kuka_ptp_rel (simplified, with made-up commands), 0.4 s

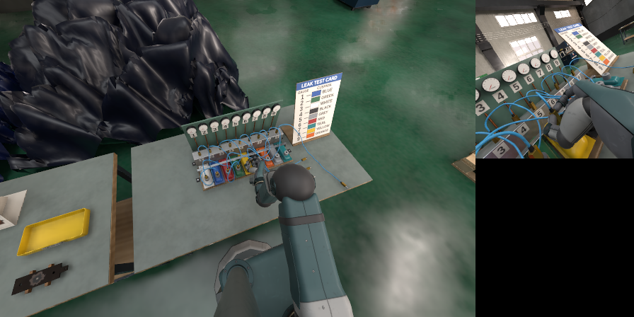R joints -78 67 108 -74 76, 157 616 893, -41 86 -31, 89 45 7, 2, tips 19 35 107, 18 59 107, 6 45 63. Torso joints 708. Base. Head 70 60. Camera -38 236 1643, 17 47 -87, 94 -34 0

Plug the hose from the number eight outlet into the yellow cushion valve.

PTP_REL {A1 -0.05, A2 2.73, A3 -1.85, A4 -2.33, A5 0.43}
GRIP(0.0)
